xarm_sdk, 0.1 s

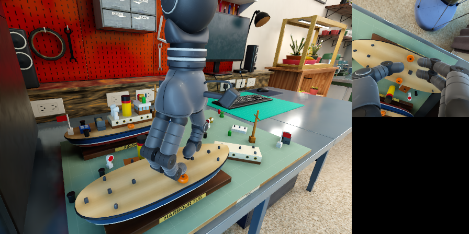R 538 -67 973, 0 0 -100, -46 89 0, 27, tips 0 -26 158, 15 24 160, -15 24 160. Camera 300 76 1174, 82 -44 -36, -47 -88 3
arm.set_servo_cartesian([538.0, -67.2, 973.5, 179.9, 0.2, -152.4])
arm.set_gripper_position(152)
arm.move_thumb(0.0, -25.5, 158.3)
arm.move_index(15.2, 24.4, 160.0)
arm.move_middle(-15.2, 24.2, 159.9)

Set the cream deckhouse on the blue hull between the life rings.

arm.set_servo_cartesian([538.0, -67.4, 972.9, 179.9, 0.1, -152.3])
arm.set_gripper_position(173)
arm.move_thumb(0.0, -28.5, 161.3)
arm.move_index(15.2, 27.4, 163.0)
arm.move_middle(-15.2, 27.2, 162.9)
